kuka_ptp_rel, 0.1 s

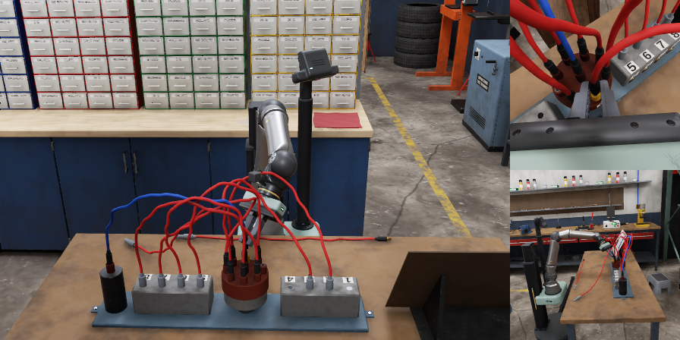R joints -24 10 -19 91 -35 49 57, 626 -33 191, 59 -42 -69, -57 -82 1, 13. Torso joints 250. Base. Camera 1818 38 917, -91 -4 -41, -3 100 -2

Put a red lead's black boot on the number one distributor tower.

PTP_REL {A1 -0.29, A2 0.00, A3 -0.13, A4 0.80, A5 -1.02, A6 -0.67, A7 1.09}
GRIP(0.0)
